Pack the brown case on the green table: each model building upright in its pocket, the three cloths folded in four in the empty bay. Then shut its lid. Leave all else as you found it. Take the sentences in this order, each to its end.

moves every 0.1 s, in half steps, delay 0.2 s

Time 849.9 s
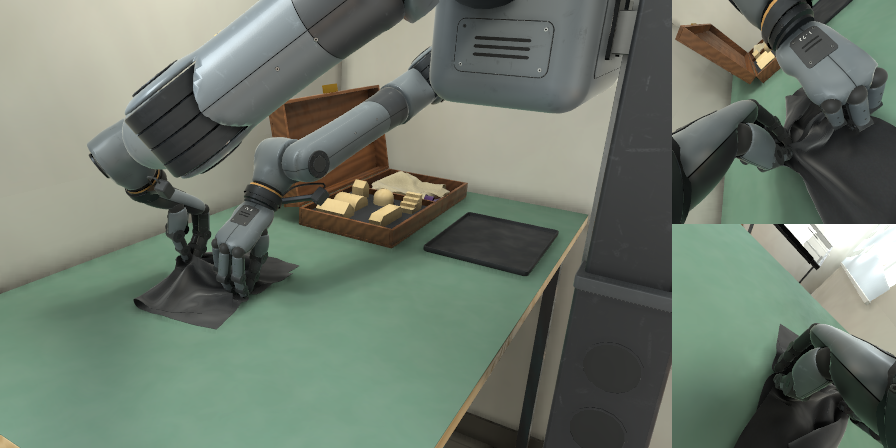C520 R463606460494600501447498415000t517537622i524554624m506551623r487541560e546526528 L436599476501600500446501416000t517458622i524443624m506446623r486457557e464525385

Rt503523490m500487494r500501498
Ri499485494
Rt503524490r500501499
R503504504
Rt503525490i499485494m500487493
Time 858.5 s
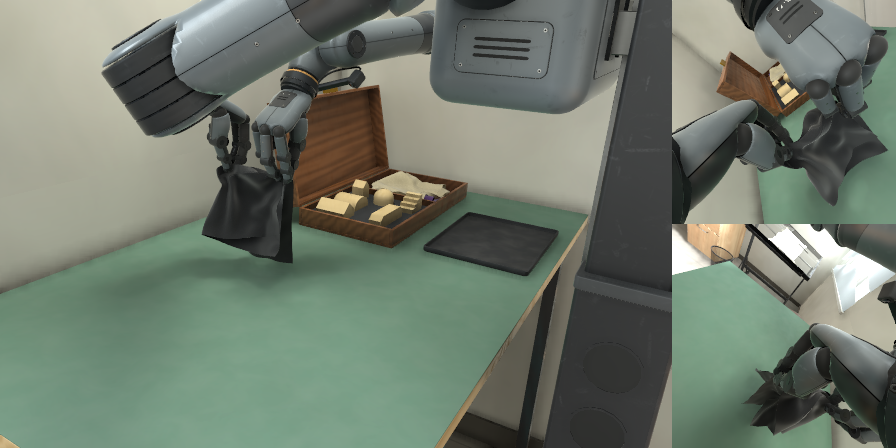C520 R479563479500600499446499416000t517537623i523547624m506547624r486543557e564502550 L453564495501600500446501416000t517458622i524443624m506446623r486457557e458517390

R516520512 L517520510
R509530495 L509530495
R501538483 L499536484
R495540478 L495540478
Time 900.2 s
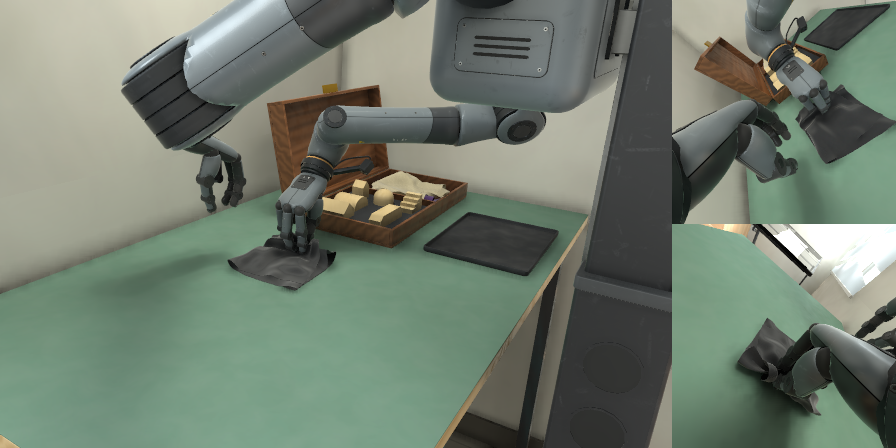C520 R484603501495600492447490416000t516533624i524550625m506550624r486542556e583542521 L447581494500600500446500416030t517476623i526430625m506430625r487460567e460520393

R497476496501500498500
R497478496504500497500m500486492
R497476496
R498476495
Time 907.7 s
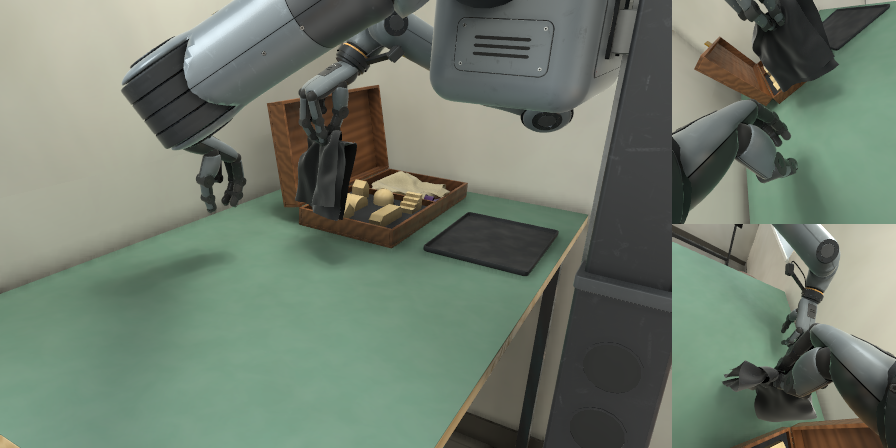C520 R494553511500600500407500462000t515534624i524550625m506550624r486543556e598536525 L447581494500600500446500416030t517476623i526430625m506430625r487460567e460520393

R517494521503524499500
R517496521502524501500
R517496519500524500500
R517494519500524500500
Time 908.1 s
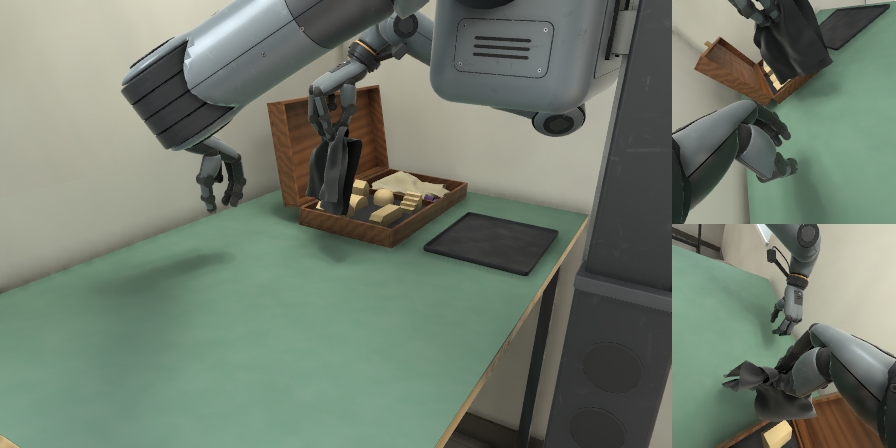C520 R497552516500600500402500480000t515534624i524550625m506550624r486543556e603537521 L447581494500600500446500416030t517476623i526430625m506430625r487460567e460520393

R515494520502524501500e512510475
R513494519502524501500e486542431
R514494518500524500500e458566392
R514494518500524500500e445560386
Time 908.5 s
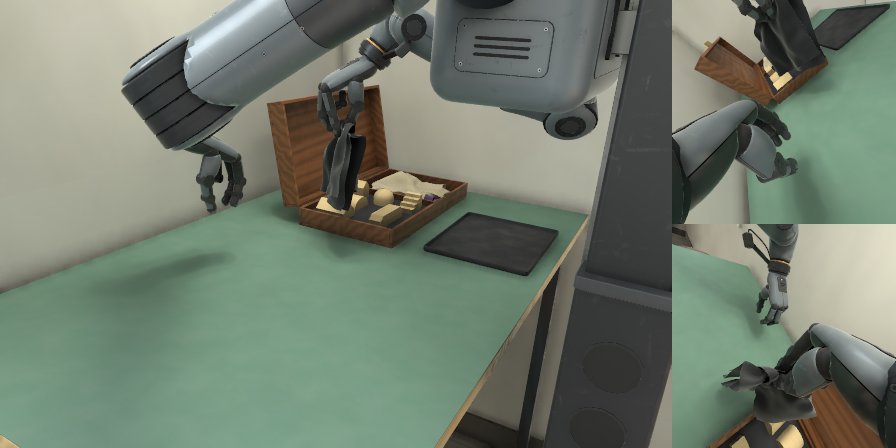C520 R501551520499600500400499498000t515534624i524550625m506550624r486543556e607538517 L447581494500600500446500416030t517476623i526430625m506430625r487460567e460520393

R514494518503524499500e451540406
R515496520503524499500e460524430
R515498520501524498500e474512452
R512500521501524498500e489504473
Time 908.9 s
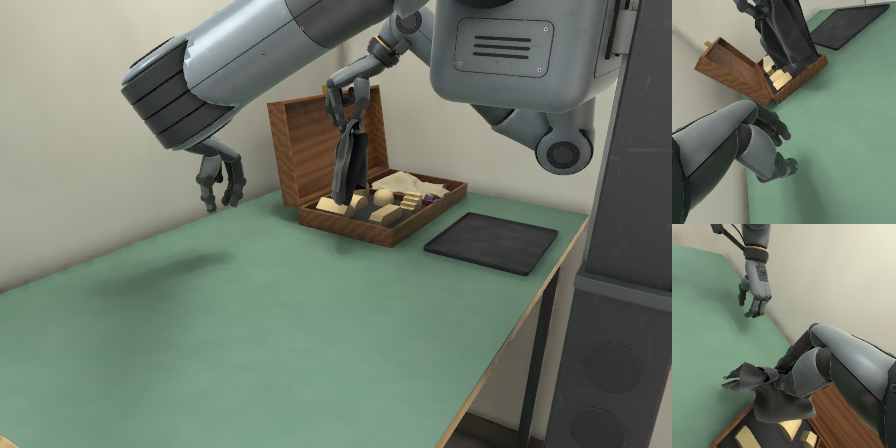C520 R504549525499600500401499517000t515534624i524550625m506550624r486543556e597550495 L447581494500600500446500416030t517476623i526430625m506430625r487460567e460520393

R512500521500524500500e500500487
R512500521500524500500e510500502
R513498519503524499500e515498511
R512498521503524499500e510498507
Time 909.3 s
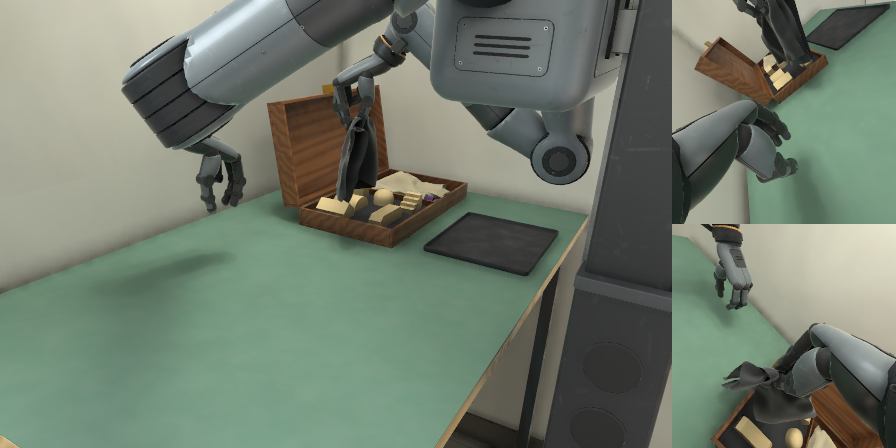C520 R508549529499600500406500535000t515534624i524550625m506550624r486543556e594552488 L447581494500600500446500416030t517476623i526430625m506430625r487460567e460520393

R512500521500524500500
R512500521500524500500
R510500520500524500500e506498505
R510500520500524500500e507498508
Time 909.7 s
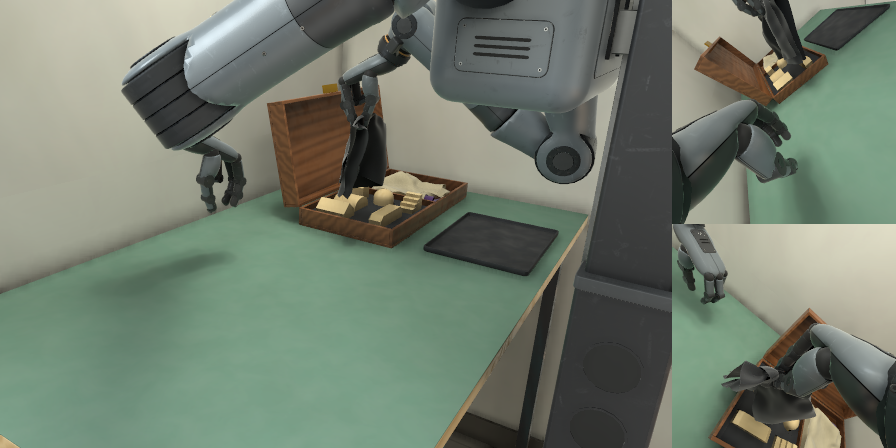C520 R510549534500600500414500552000t515534624i524550625m506550624r486543556e596551488 L447581494500600500446500416030t517476623i526430625m506430625r487460567e460520393

R512500521502524501500e503500504
R514500522502524501500e504498506
R513498519500524500500e503498508
R512498521500524500500
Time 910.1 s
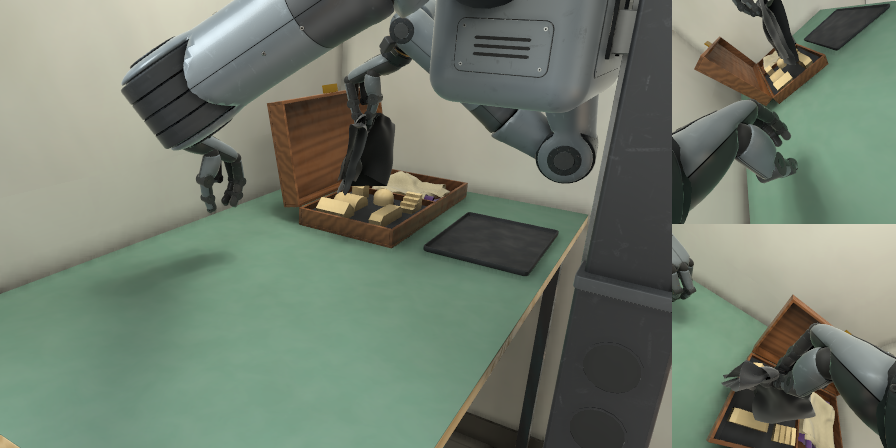C520 R513549539499600500425499566000t515534624i524550625m506550624r486543556e597551489 L447581494500600500446500416030t517476623i526430625m506430625r487460567e460520393

R512500521500524500500
R510500520501524498500
R510498520501524498500
R512498521502524501500
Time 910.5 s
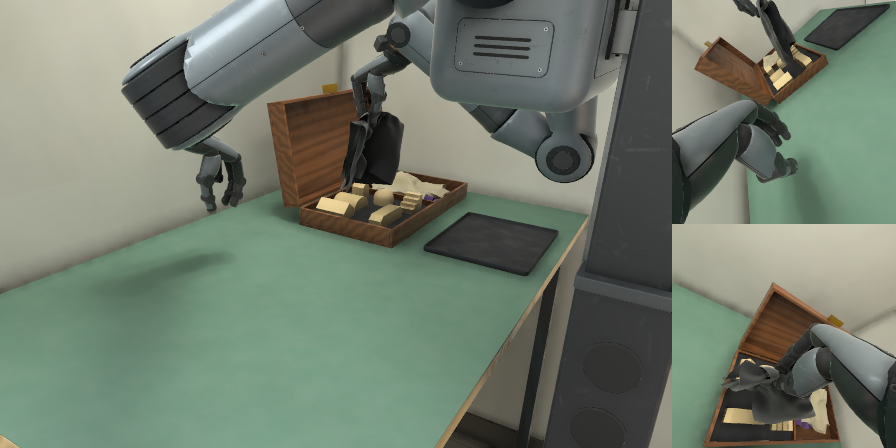C520 R516549543499600500439499579000t515534624i524550625m506550624r486543556e596551490 L447581494500600500446500416030t517476623i526430625m506430625r487460567e460520393

R512500521502526501500e500498509
R512500521500526500500e498498514
R514500522500524500500e493500510
R512500521500524500500e496500514
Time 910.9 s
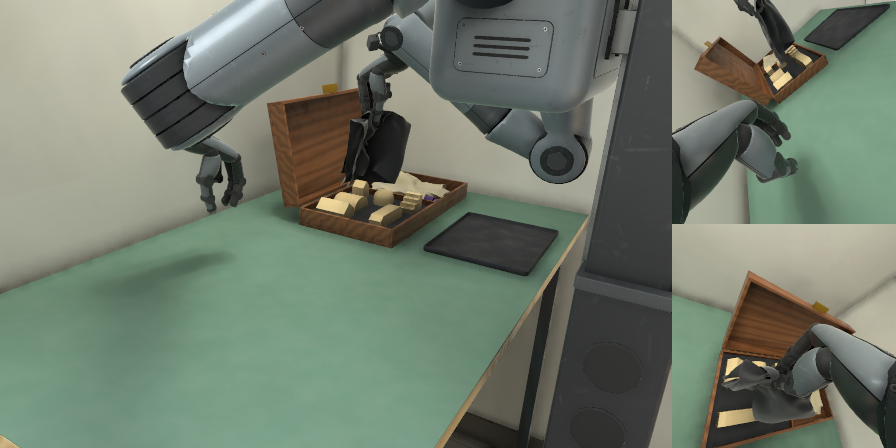C520 R518549548499600501455499589000t515534624i524550625m506550624r486543556e594551490 L447581494500600500446500416030t517476623i526430625m506430625r487460567e460520393

R510498520500524500500e493498514
R510498520500524500500e488500507
R512500521500524500500e485502504
R510500520500524500500
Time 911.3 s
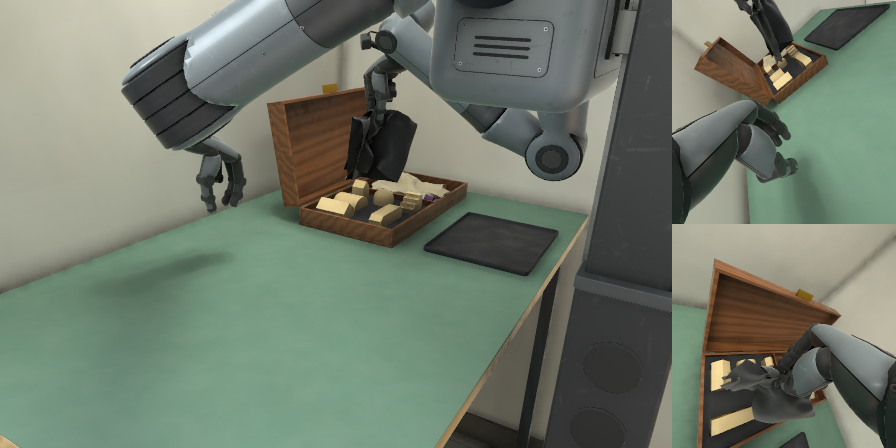C520 R521549552499600500472499596000t515534624i524550625m506550624r486543556e593551493 L447581494500600500446500416030t517476623i526430625m506430625r487460567e460520393

R510500520501524498500
R509500519503524499500
R509502519502524501500
R510500520500524500500
